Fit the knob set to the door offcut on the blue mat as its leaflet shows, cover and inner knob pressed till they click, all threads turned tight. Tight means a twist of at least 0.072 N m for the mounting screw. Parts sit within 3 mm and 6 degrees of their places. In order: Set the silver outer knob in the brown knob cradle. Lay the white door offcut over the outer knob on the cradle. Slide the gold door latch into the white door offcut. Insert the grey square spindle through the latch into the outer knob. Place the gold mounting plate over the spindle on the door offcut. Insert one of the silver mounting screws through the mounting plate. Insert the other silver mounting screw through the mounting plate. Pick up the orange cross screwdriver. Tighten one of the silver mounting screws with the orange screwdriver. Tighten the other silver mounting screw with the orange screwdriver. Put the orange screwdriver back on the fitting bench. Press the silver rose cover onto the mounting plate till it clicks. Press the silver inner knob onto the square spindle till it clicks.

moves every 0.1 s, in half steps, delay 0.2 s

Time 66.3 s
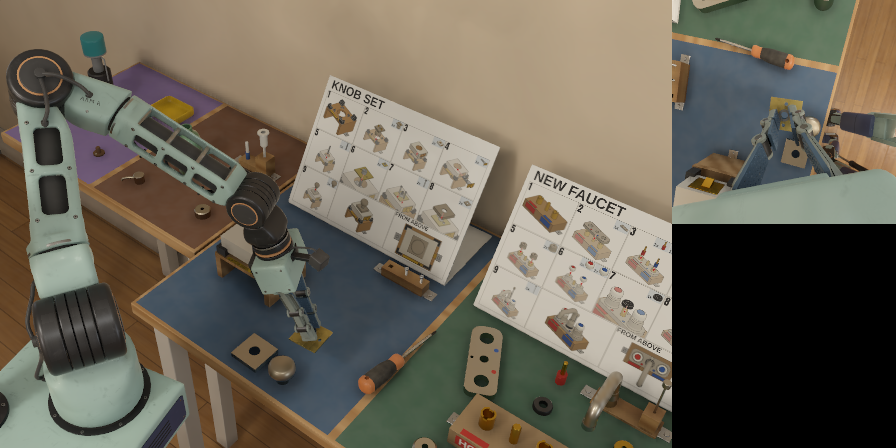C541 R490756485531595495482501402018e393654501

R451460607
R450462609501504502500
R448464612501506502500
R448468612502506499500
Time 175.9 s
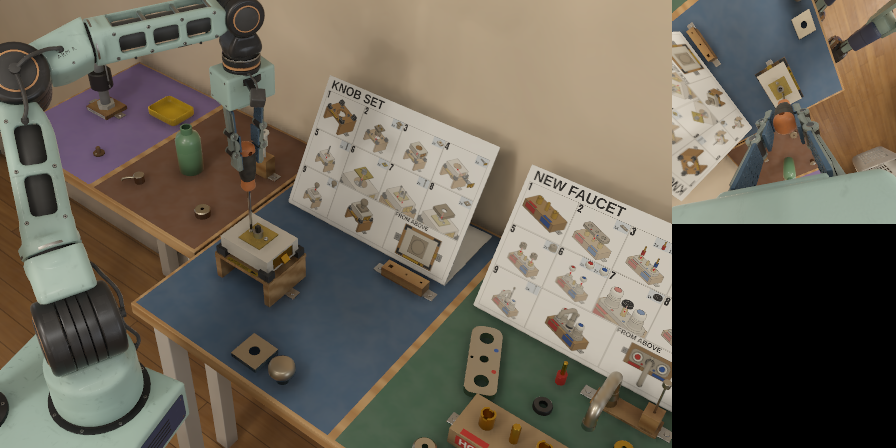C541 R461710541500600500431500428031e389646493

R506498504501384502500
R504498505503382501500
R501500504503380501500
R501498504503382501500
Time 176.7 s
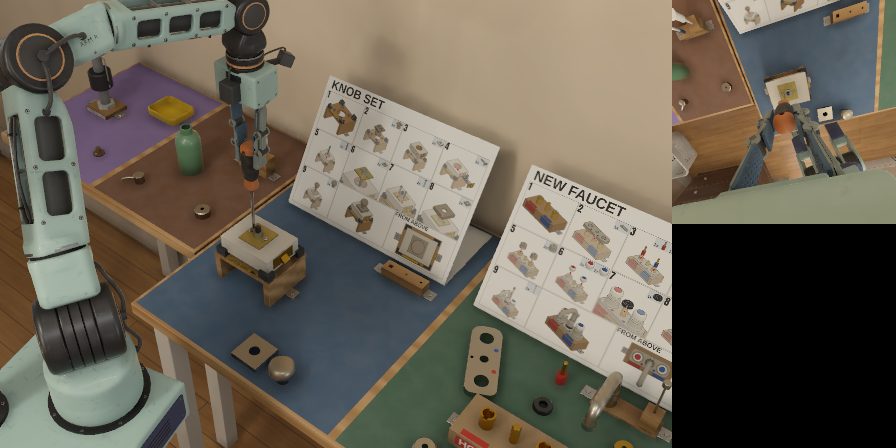C541 R463711543500600500586500449031e401632482

R496500506501382502500e502500499
R495500504501382502500e496500499
R493500498503382501500e499498496
R494500500501382502500e497498497
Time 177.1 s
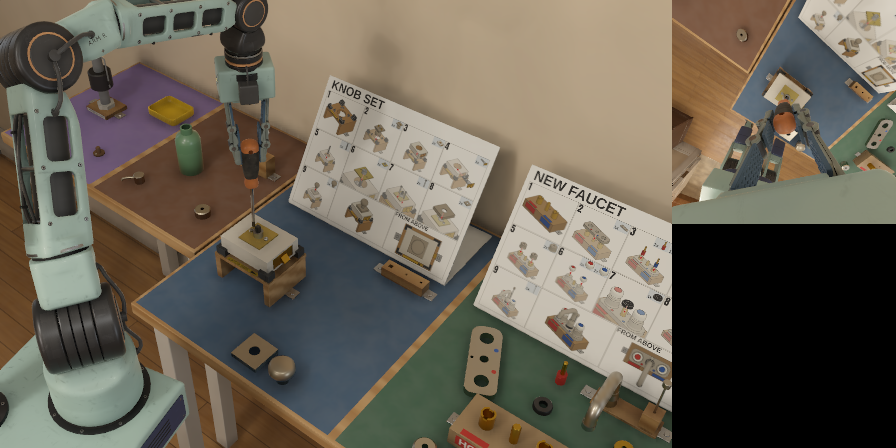C541 R462710544500600499594500535031e404630479

R494500500501382502500e499498496
R494500500501382502500e499498496
R494500496501382502500
R498498494501392502500
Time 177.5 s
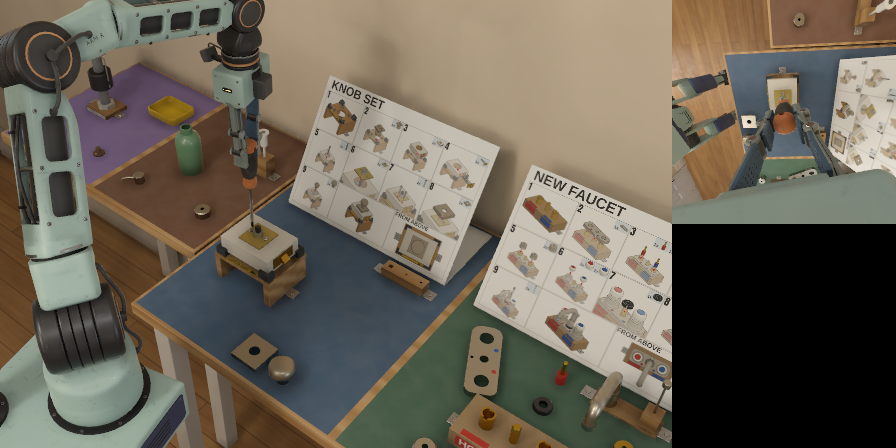C541 R461710544500600500531500595031e403629479

R501498497501434502500e512490487
R500498500501476502500
R498500501500496500500
hold
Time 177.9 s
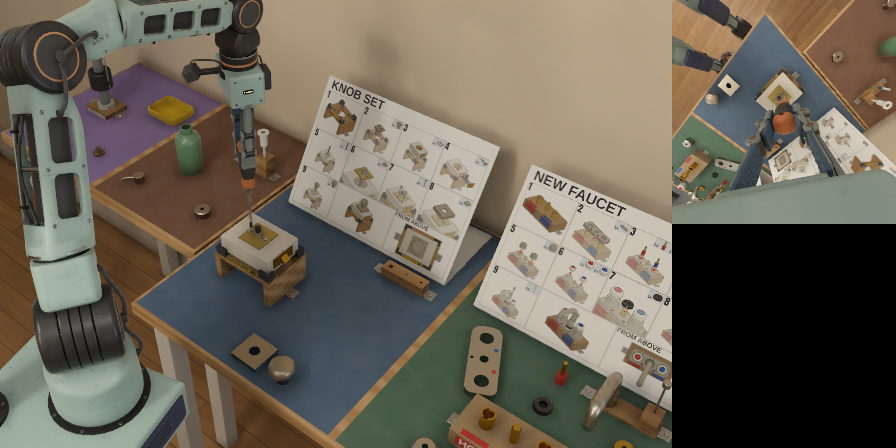C541 R460710543500600500459500591031e406627476

hold
R500500500
R500504500
R500510500
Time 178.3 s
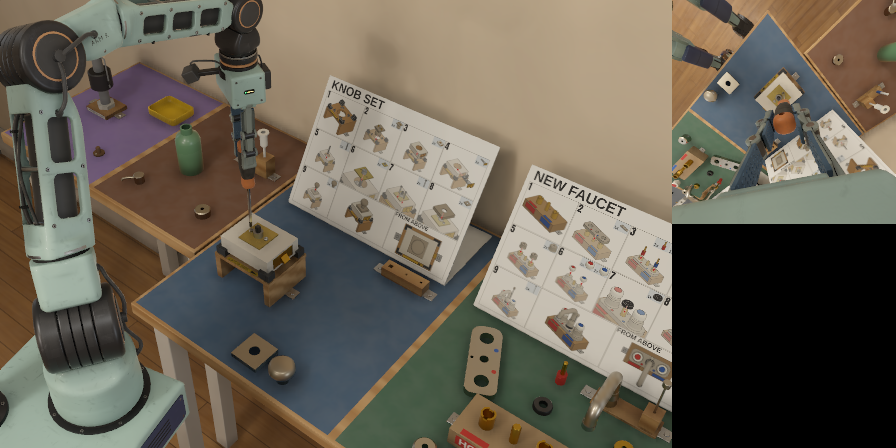C541 R460710543500600500458500591031e406627476

R500516500500508500500
R501512502499548498500
R501506504499594498500
R501506504499616498500e470526530
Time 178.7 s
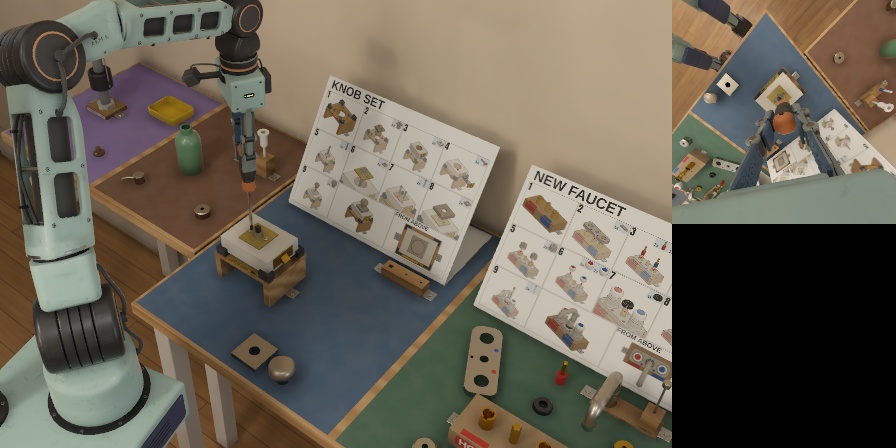C541 R460712543500600500464500593031e406627476

R505506502499620498500
R505506502499620498500
R506506500499620498500
R504506501499618496500e467534533
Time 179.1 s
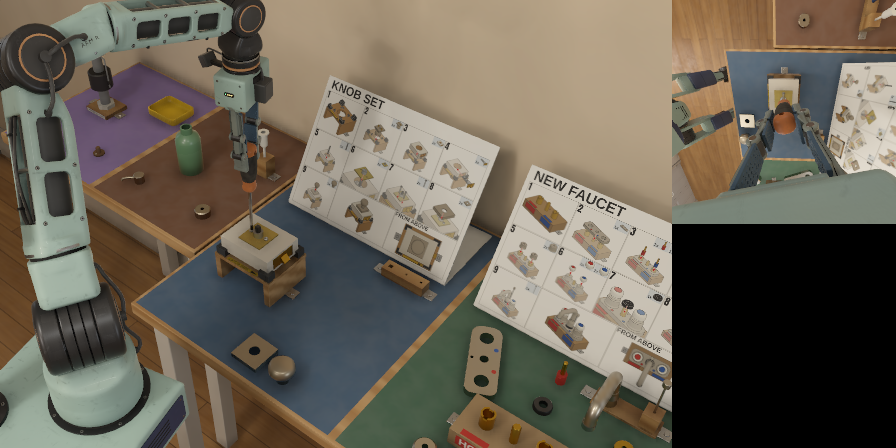C541 R461712543499600500547501588031e401632481

R506506498499620496500
R504506501496618495500
R506506498497618497500
R507506495497620497500e472544533
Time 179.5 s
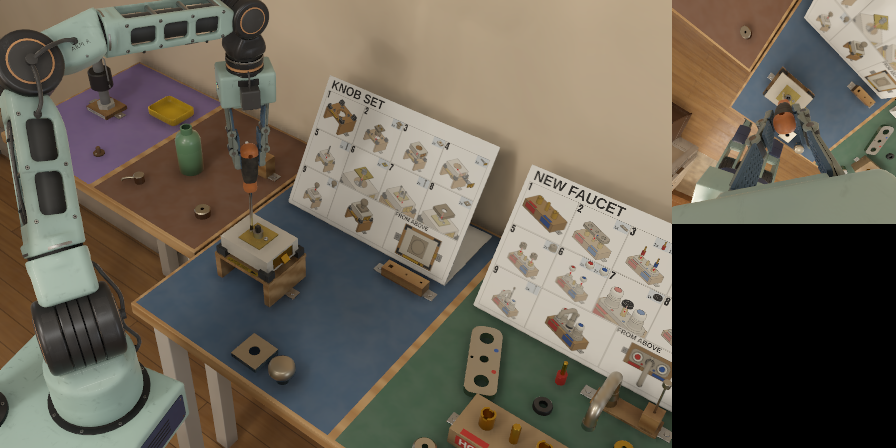C541 R462712543499600500598501519031e395638488

R503506497496620495500
R500506494496620495500
R500506494496620495500
R499506496494620496500e478550529
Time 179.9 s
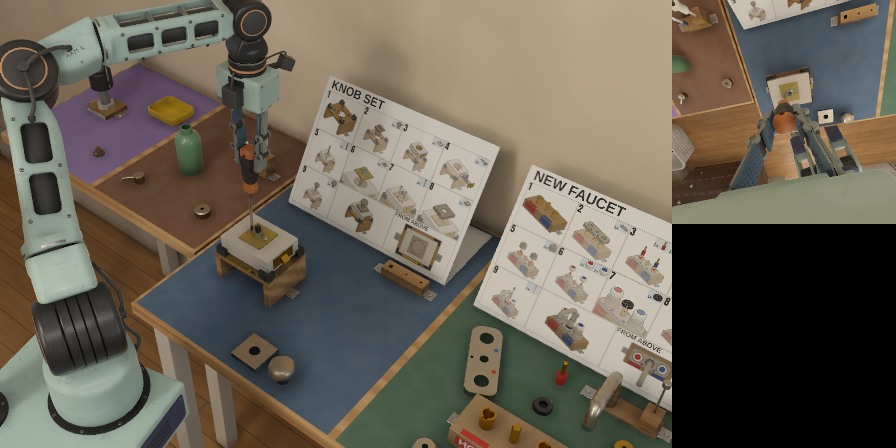C541 R462712542498600500576502435031e391646494

R497506497494620496500
R499506496495620498500
R497506499495620498500
R496506499495618498500e491528516
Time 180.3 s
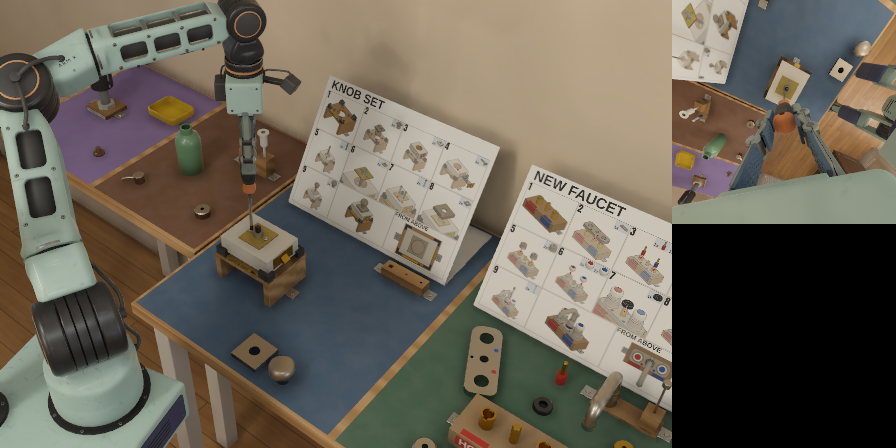C541 R461712541499600501496501400031e386655499

R494506500495620498500e492516507
R495506498497620499500e494508502
R498506501496618501500e498510505
R499506503496620501500e499508504
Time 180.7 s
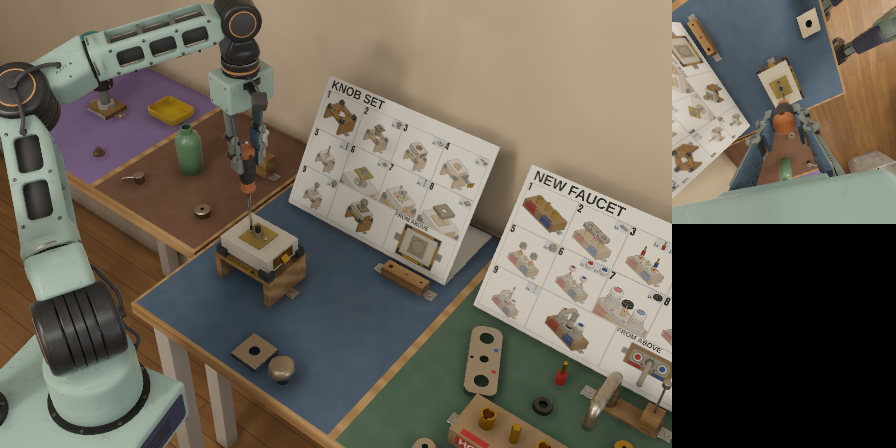C541 R460712541500600501420501440031e384660502

R496506506496620499500e501502502
R496506506497620499500e499506503
R499506504498614501500
R499506504500584500500
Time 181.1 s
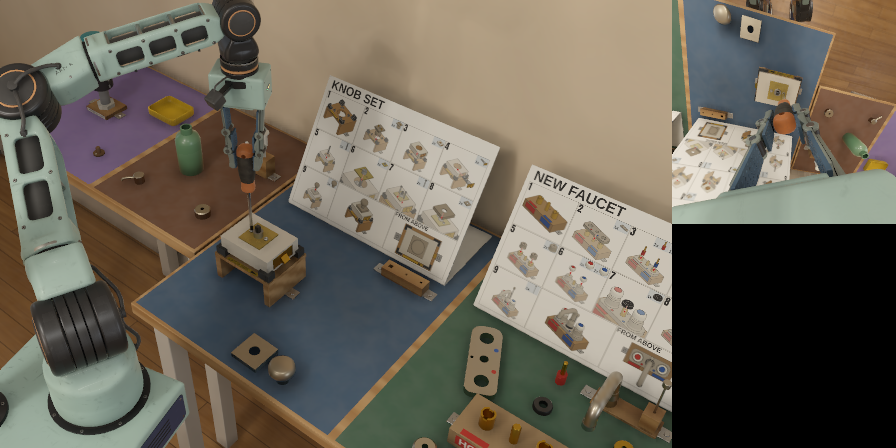C541 R460712542500600500403500526031e384661502

R499506504500554500500
R501506504500540500500
R501506504500538500500
R501506504500536500500e500522511
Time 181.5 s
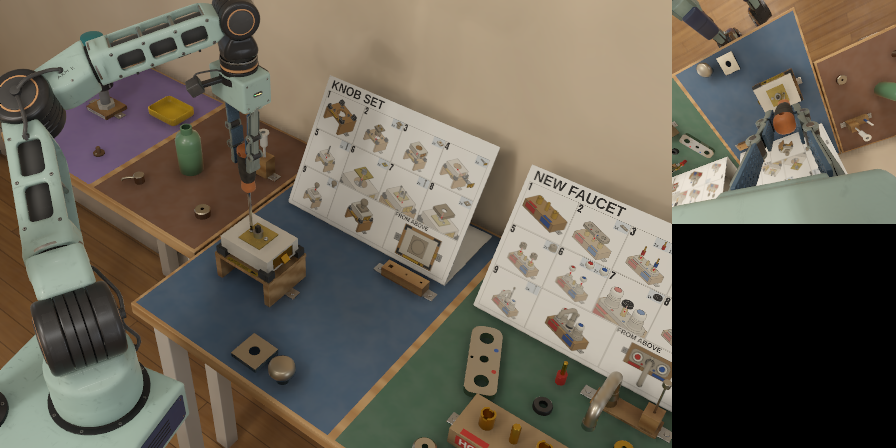C541 R460713543500600499433501574031e384665504

R503506501502538499500e508570533
R501506502502528499500e511586538
hold
R498506507499502498500
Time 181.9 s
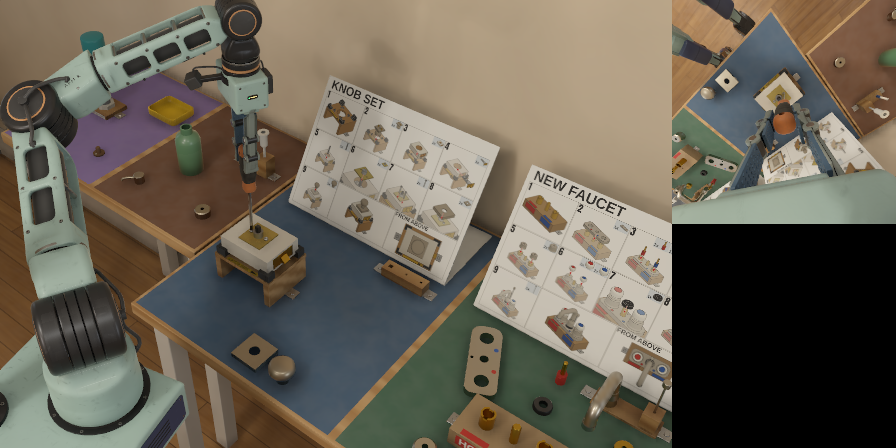C541 R460713542499600500455500589031e386672508

hold
hold
R501500502e501504502
R501492502e503506503
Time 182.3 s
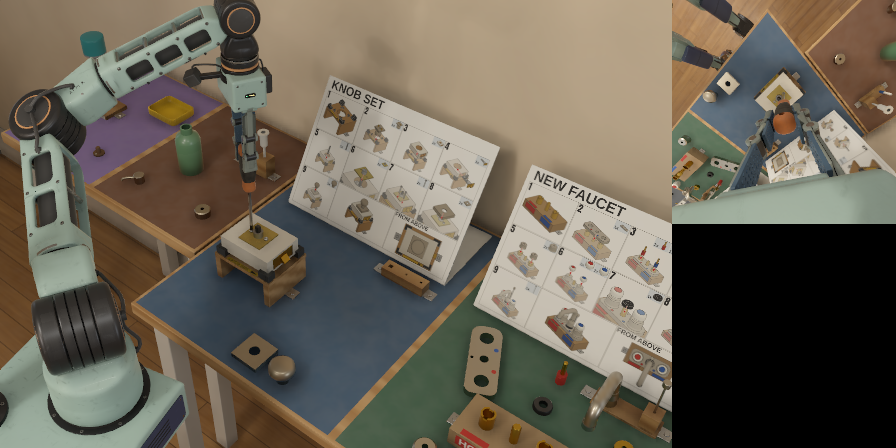C541 R460713543500600498457502590031e387678511

R501488497504470501500e490464484
R498492494504422501500e480402454
R497496492503390501500e482402449
R499498496502382499500e492450471
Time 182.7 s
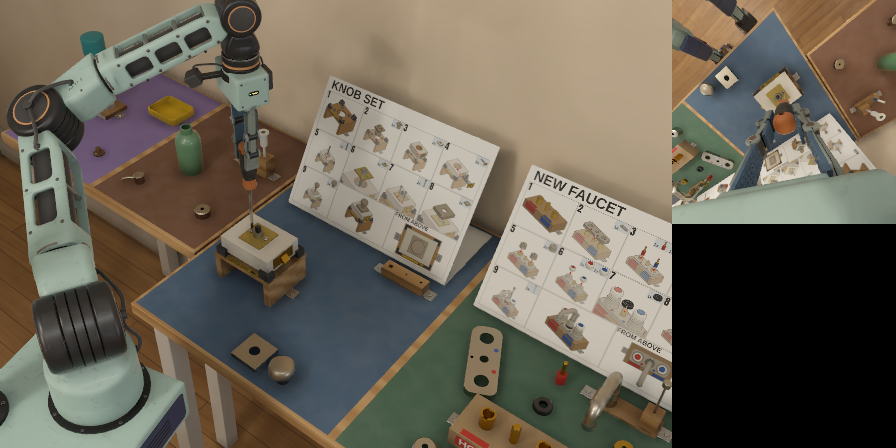C541 R460711543499600500442500581031e387675510

R502500499500382500500
R501500497500384500500
R500498494502382499500
R504500494503382501500
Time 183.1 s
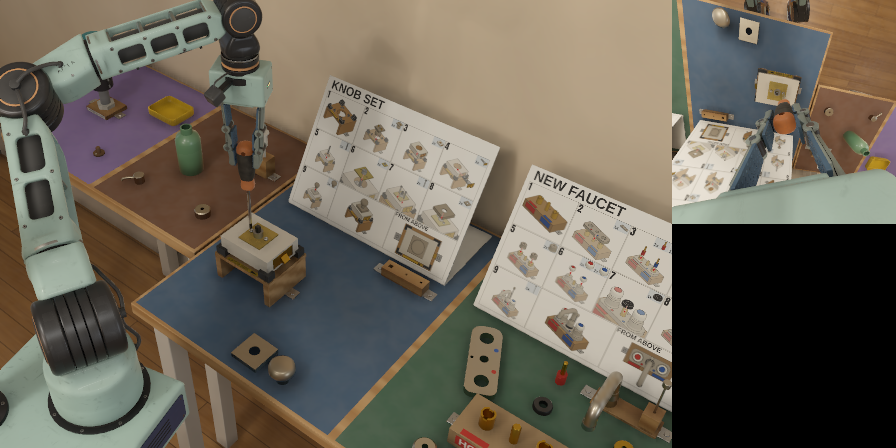C541 R460711542499600499400500507031e385660502

R505500496503382501500e511462477
R504500499502382499500
R502500499502382499500
R502498499502382499500
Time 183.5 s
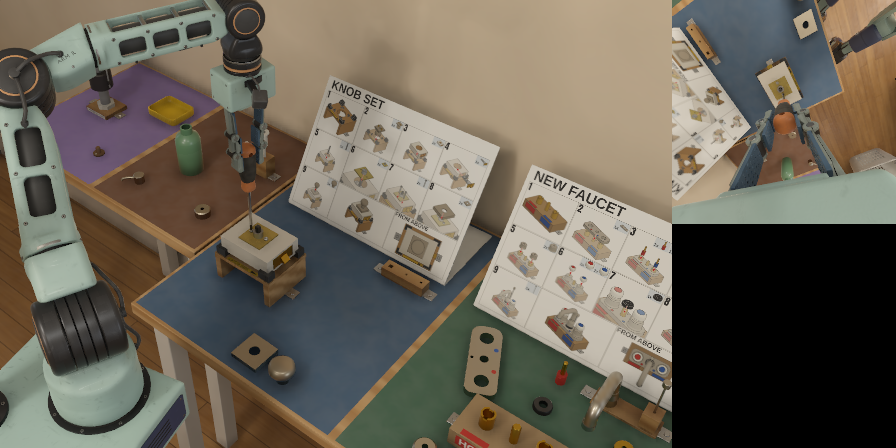C541 R461711541499600500432499426031e387651497

R506498504501382502500
R504498505501380502500
R504500505503384501500
R501500504503382501500
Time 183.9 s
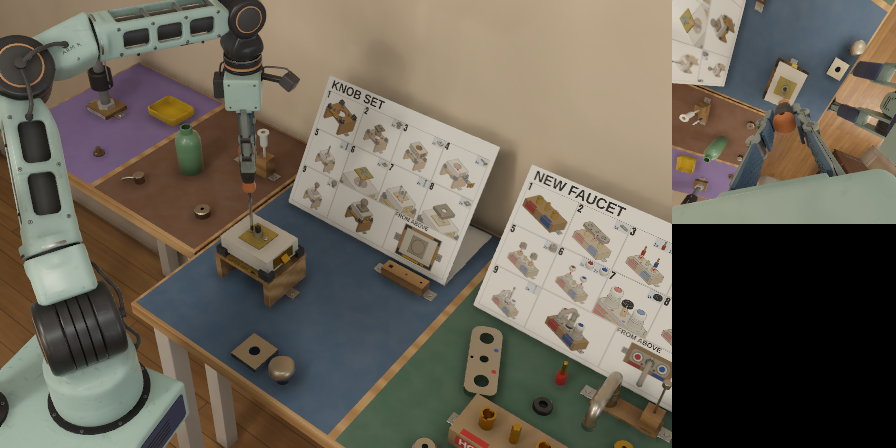C541 R462711542500600499516499401031e391642491

R501498504503384501500e525472476
R499498504503382501500
R497500503503382501500
R498498507501384502500
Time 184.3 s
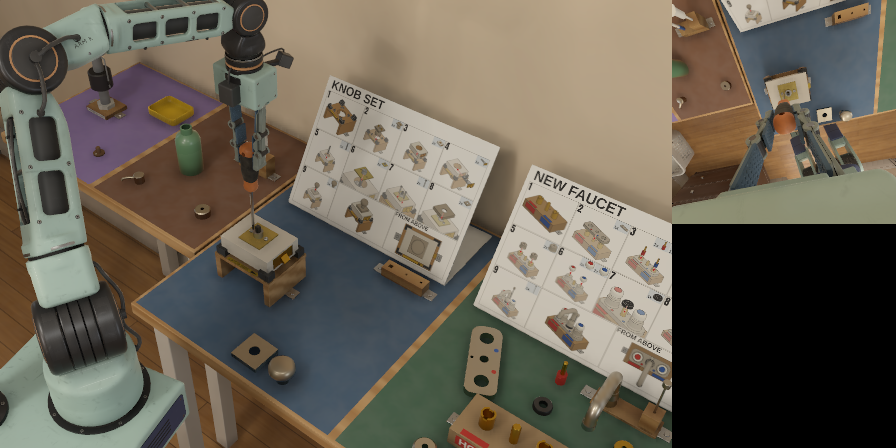C541 R462711543500600499587500451031e397635485

R498498507501382502500e526484482
R494500502503382501500e512490487
R493500498503382501500e500496494
R494498502501382502500e501498497
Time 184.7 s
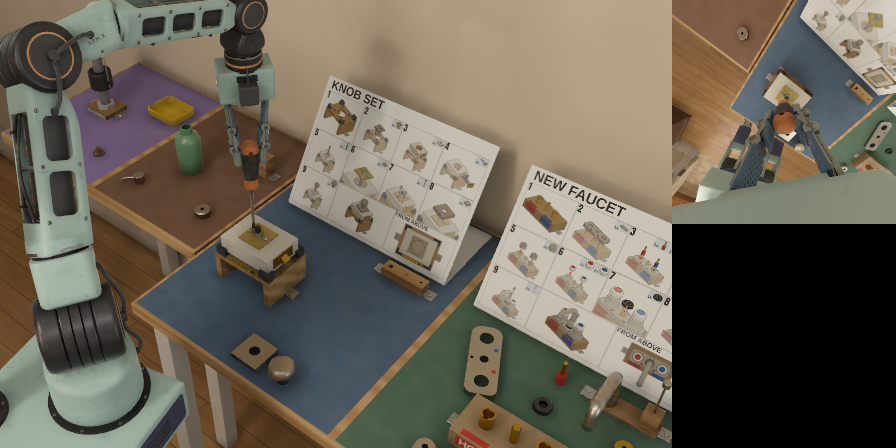C541 R462711544500600499593500537031e403630480

R496500501501382502500e501500502
R496500499501382502500e494502502
R495500498501382502500e502496495
R497500497501382502500
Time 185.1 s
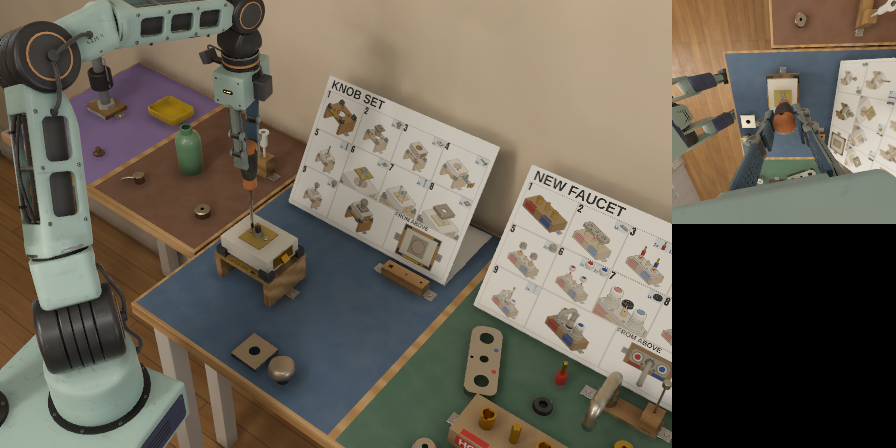C541 R461711544500600500529500596031e403629479

R499498496501414502500
R501498497501464502500
R498500501500490500500
hold
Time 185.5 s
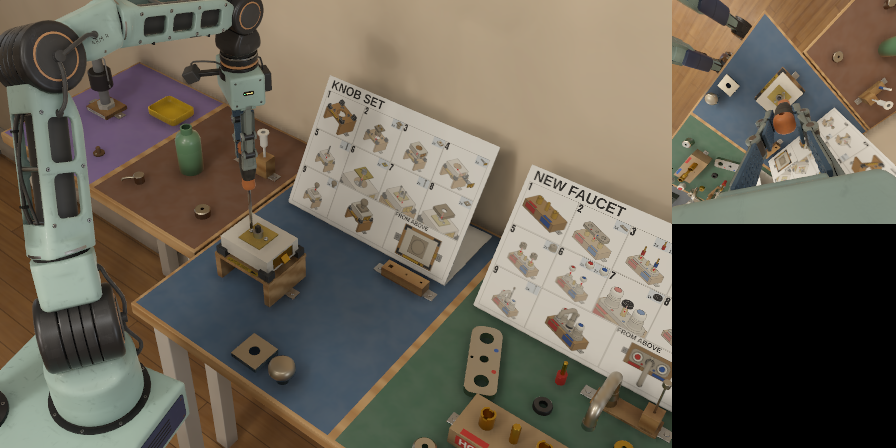C541 R460711543500600500459500591031e406627476

hold
hold
R500500500
R498502501
R498508501
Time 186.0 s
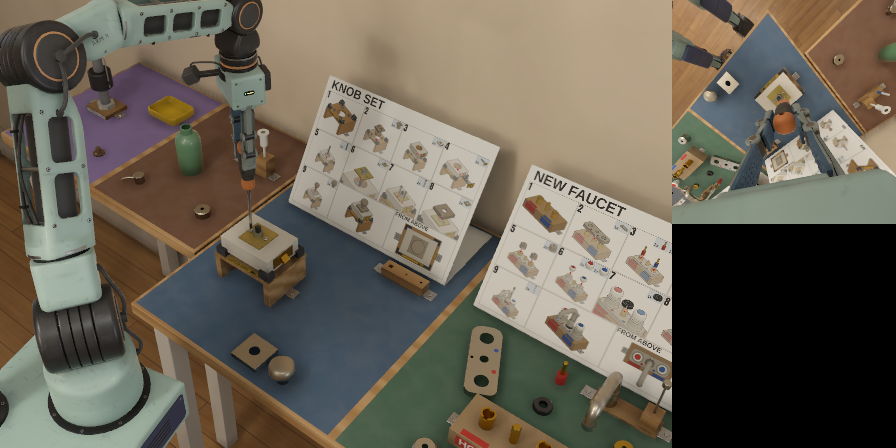C541 R460711543500600500457500590031e406627476

R500512500500508500500
R503512501500550500500
R503512503499594498500e473522526
R502512506497616497500e465528534
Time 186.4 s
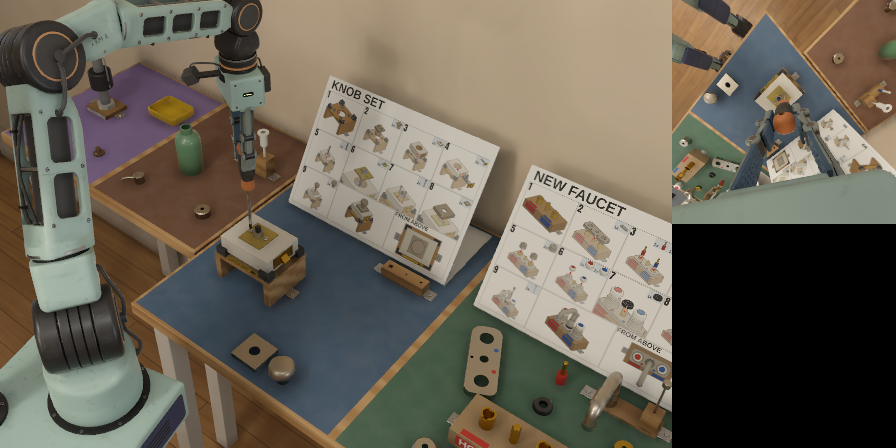C541 R460712543500600500464500593031e406627476

R504512505497620497500e465530534
R503512501499620496500e467530533
R504512499499620496500e468532530
R504512501497618497500e469536532
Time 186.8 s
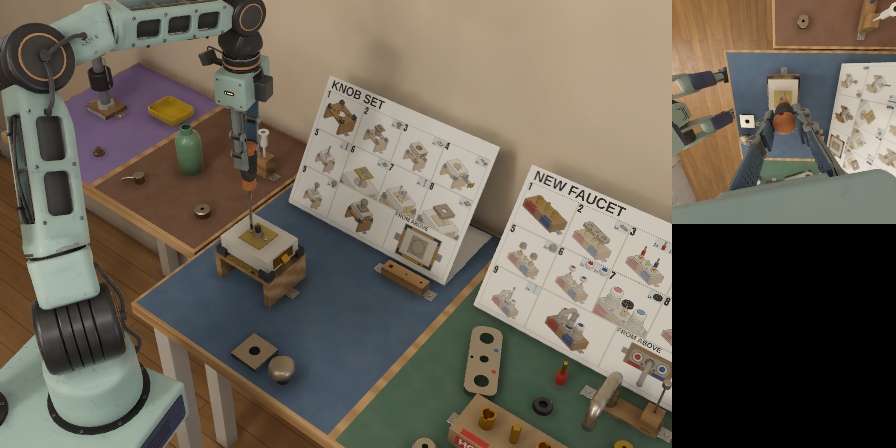C541 R461712544499600500547501588031e401632482

R504512501497614497500e472536533
R503512501497586497500e477528525
R499512498499558496500e483522517
R501512497499544498500e486518514
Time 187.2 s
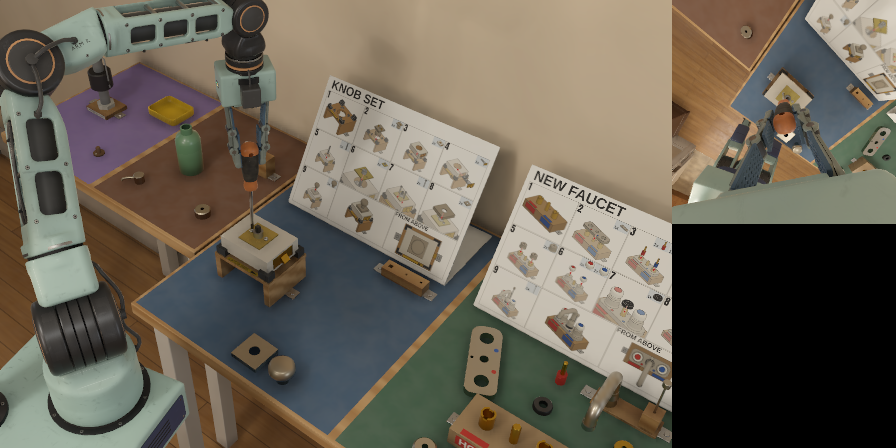C541 R462712544499600500597501524031e395638488

R503512501497540499500
R501500502500484500500
hold
hold
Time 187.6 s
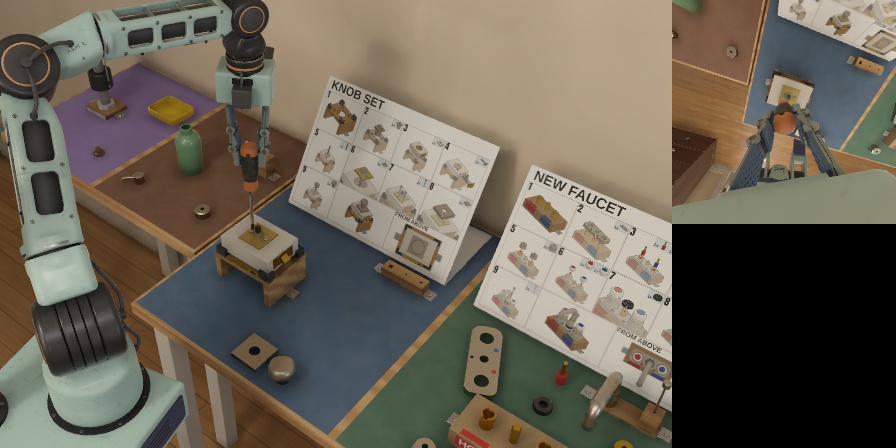C541 R462712543499600500600501496031e393642491

hold
hold
R502502499498544501500
R501504497498580501500
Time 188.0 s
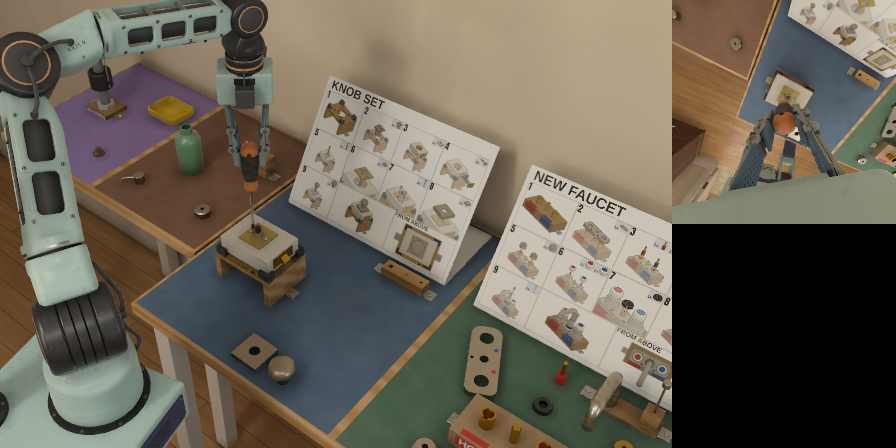C541 R462712543500600500600500509031e393640489

R500504500497558499500
hold
R500504500500502500500
hold
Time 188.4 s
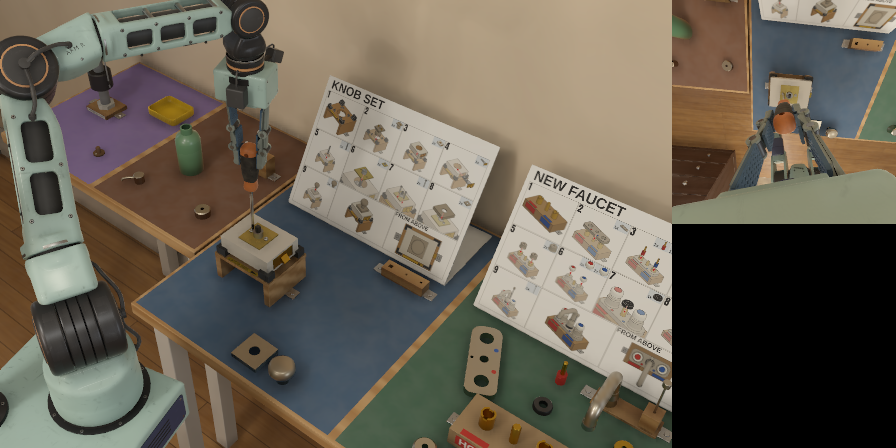C541 R462712543499600500596500471031e392643492

R500504500500508500500
R498504501497548499500
R499504498497580499500e482532521
R501504496500560500500
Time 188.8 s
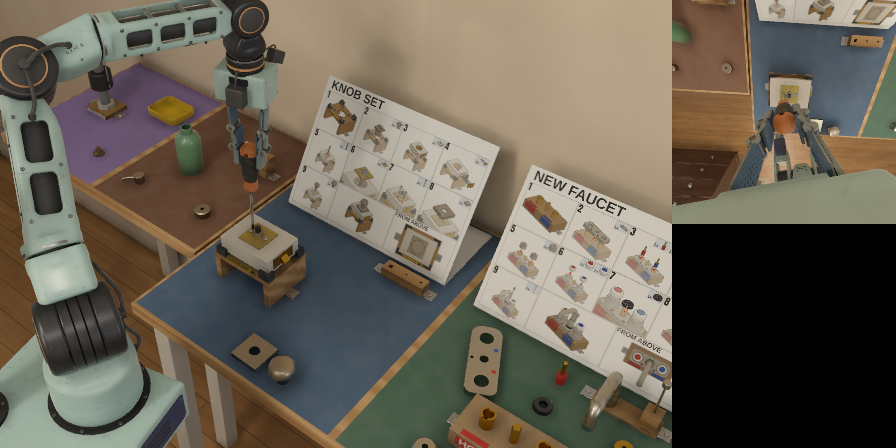C541 R462712543499600500593501464031e392643492

R499504498500522500500
R500504500
hold
R499504498500508500500
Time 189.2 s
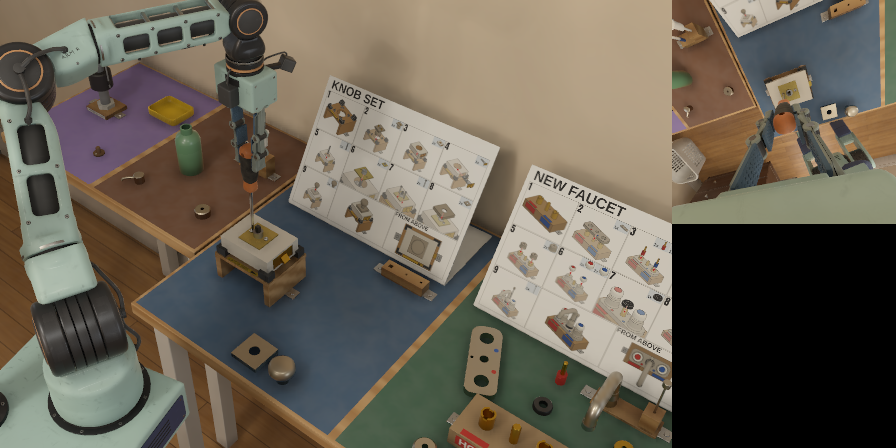C541 R462712542500600501575501434031e389647495

R501504497498548501500
R501504496498592501500
R497504499496612499500e487544528
R496504499496614499500
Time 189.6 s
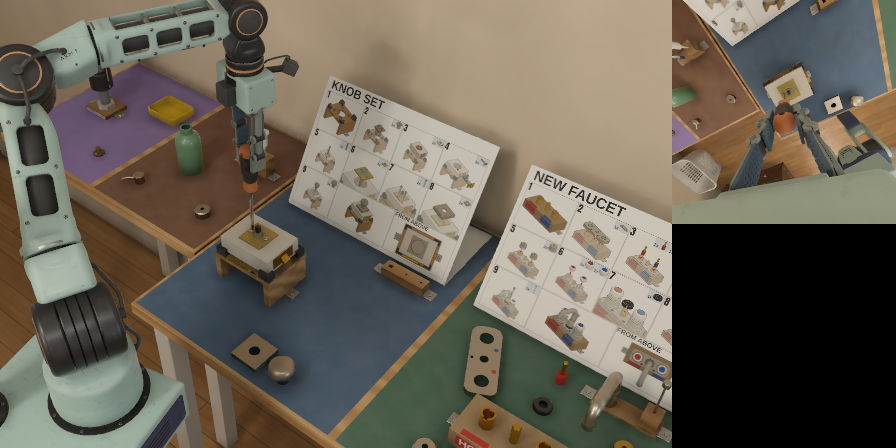C541 R462712542499600501557501418031e389649495

R495502498497616499500
R497500497497616499500
R495500498497614499500e495518510
R498500501496614501500e500500500
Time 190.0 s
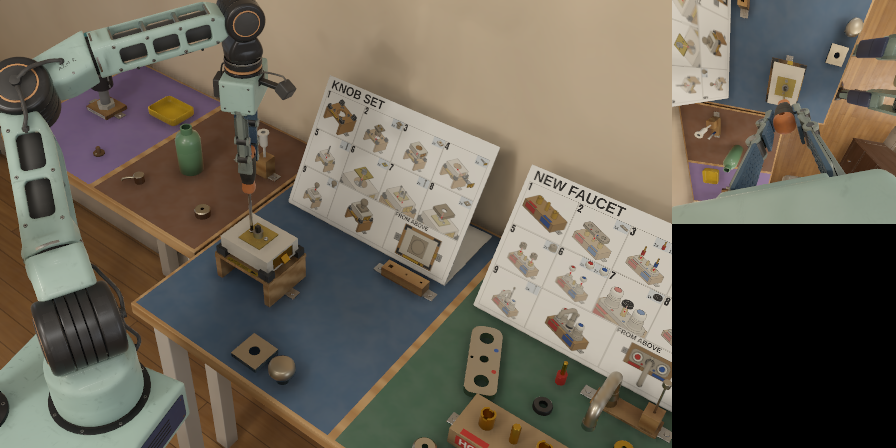C541 R461712541500600501473501404031e386657501

R496500499498614501500e501502502
R494500500498612501500e497498499
R494500502498614501500e498502501
R495502504498614501500e503500501
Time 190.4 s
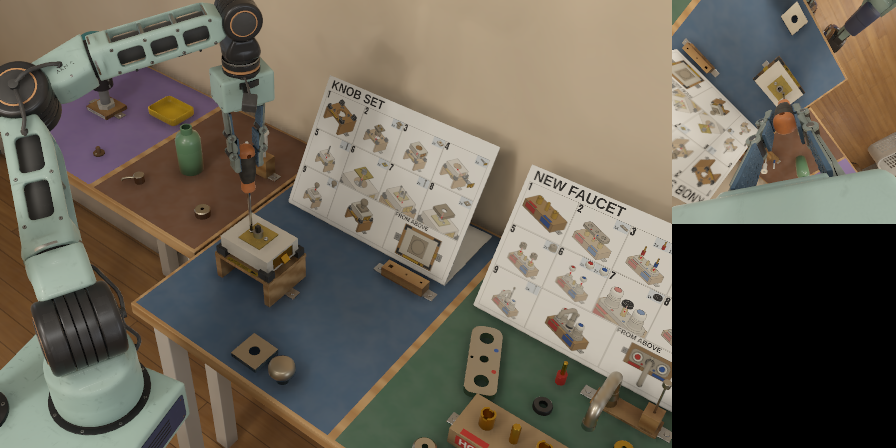C541 R460712541500600500409500459031e385660502

R498502505499616503500
R498500507499614503500
R500500506499614503500
R499502504501606502500
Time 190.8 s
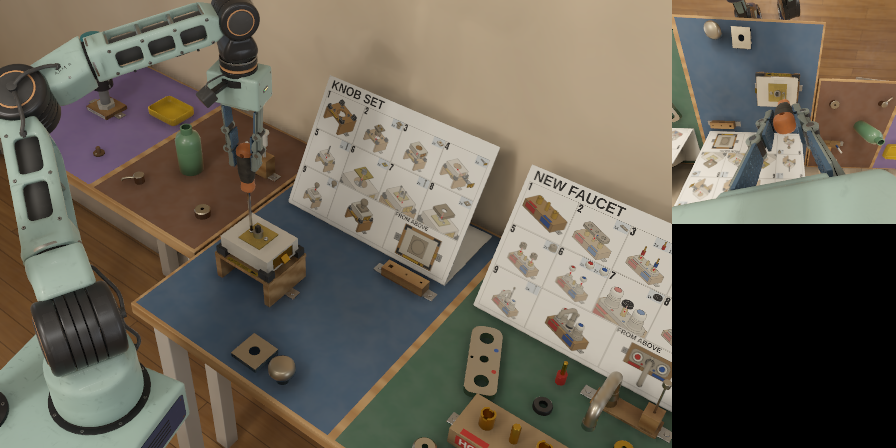C541 R460712542500600500410500543031e384661502

R501502504501566502500
hold
hold
R498502501503500501500
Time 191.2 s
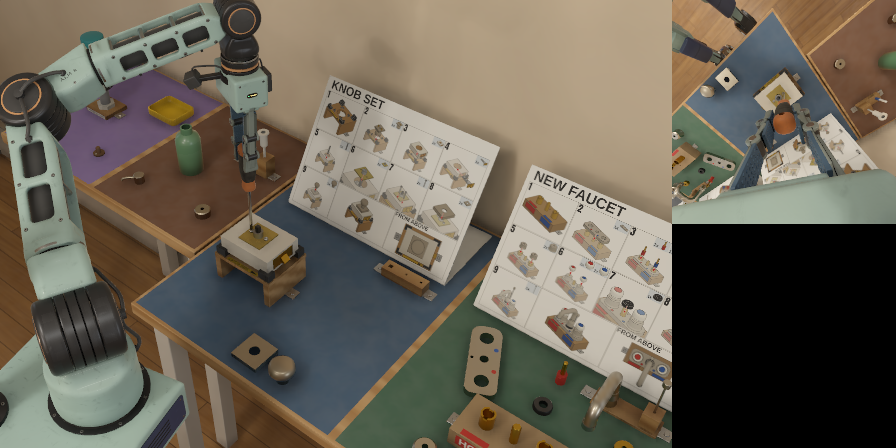C541 R460712543500600499451501587031e385667506

hold
R499500503
R501494502
R498486501503492501500
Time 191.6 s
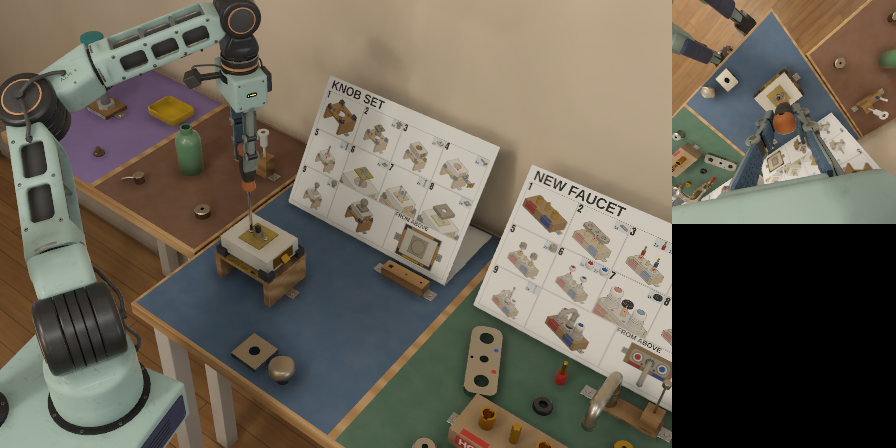C541 R460712543500600499452501588031e385667506

R501488497503452501500
R498494494502406499500
R498498494502386499500e495448468
R500500494502384499500e501438461
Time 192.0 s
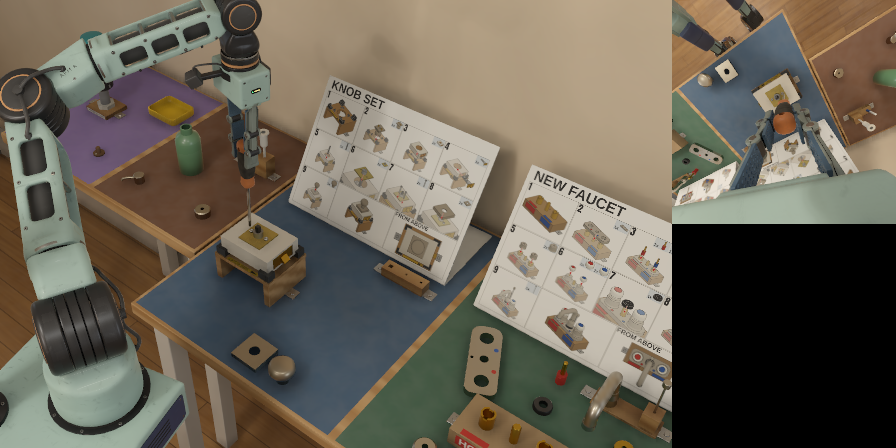C541 R460710543499600500431499572031e386664505

R502500495502384499500
R501500496502384499500
R501498497502384499500
R508498497503384501500
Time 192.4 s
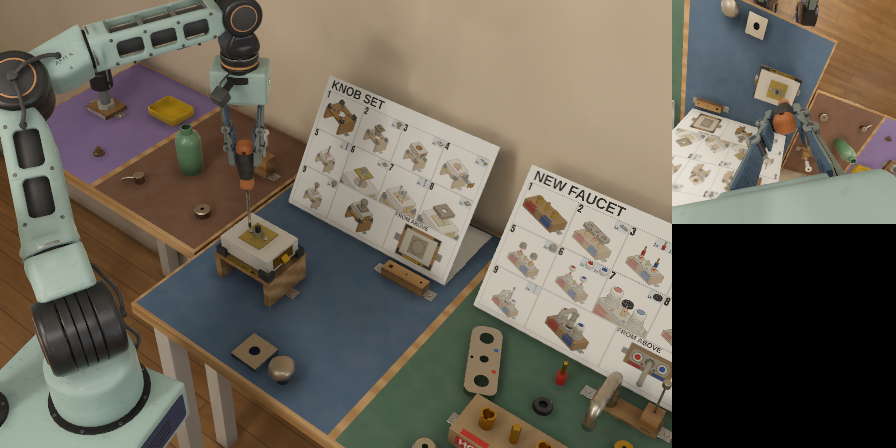C541 R460710542499600500400499503031e386653498

R508498497503384501500e516470479
R506500500503384501500
R501500502502382499500
R503498503502384499500
